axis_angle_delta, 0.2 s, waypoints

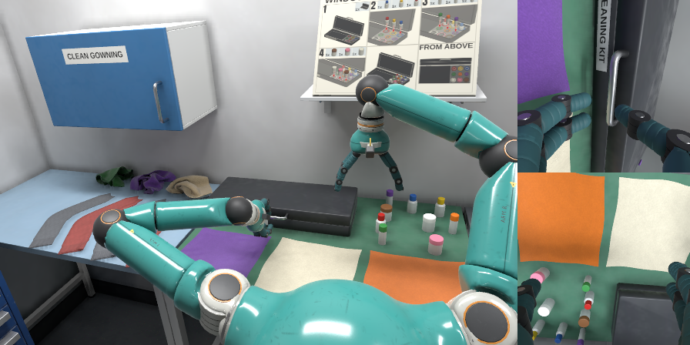R 435 -60 259, 0 0 -100, 0 100 0, 126, tips 0 -75 146, 12 74 147, -12 74 147. L 538 230 80, 79 -12 -60, 59 -8 80, 23, tips 0 20 144, 12 -20 145, -12 -20 145. Base. Camera -435 1 698, 88 22 -42, 21 -98 -8

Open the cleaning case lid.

left position: 0.0 0.0 0.0; gripper: 2.5; thumb: 0.0 0.4 0.2; index: 0.0 -0.2 0.1; middle: 0.0 -0.2 0.1
